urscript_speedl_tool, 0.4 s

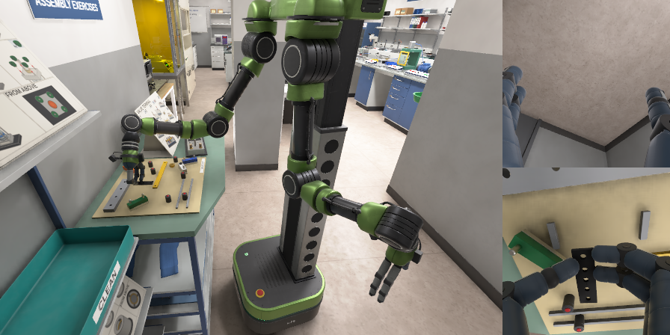R -459 574 841, 0 100 0, -7 0 100, 12, tips 0 -15 129, 12 14 131, -12 14 131. L 399 600 428, 6 100 -4, 81 -2 59, 126, tips 0 75 145, 12 -74 147, -12 -74 147. Base. Camera 649, 1 51 86, 100 -2 0

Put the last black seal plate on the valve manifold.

speedl(in_tool([0.002, 0.001, 0.002, 0.00, 0.00, 0.00]), a=5) # right
rq_move(255) # right
set_thumb([0.000, 0.000, 0.000]) # right
set_index([0.000, 0.000, 0.000]) # right
set_middle([0.000, 0.000, 0.000]) # right
speedl(in_tool([-0.002, 0.000, -0.022, 0.00, 0.00, 0.00]), a=5) # left
rq_move(0) # left
set_thumb([0.000, 0.000, 0.000]) # left
set_index([0.000, 0.000, 0.000]) # left
set_middle([0.000, 0.000, 0.000]) # left
set_base([0.000, 0.000, 0.000])
